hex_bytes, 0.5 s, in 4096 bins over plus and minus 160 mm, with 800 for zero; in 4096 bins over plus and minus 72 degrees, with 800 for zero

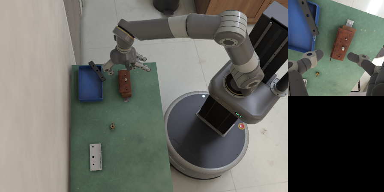R -2 1243 762, -5 100 -3, 95 6 32, 57, tips 0 -43 169, 30 125 157, 0 38 166, -30 125 157. Base. Camera 2207, 8 89 45, 100 -8 0

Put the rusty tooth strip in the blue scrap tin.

78D8A4B0A7BE817948A2B8008247998007FE7FE80082E80880080D7F7800800800
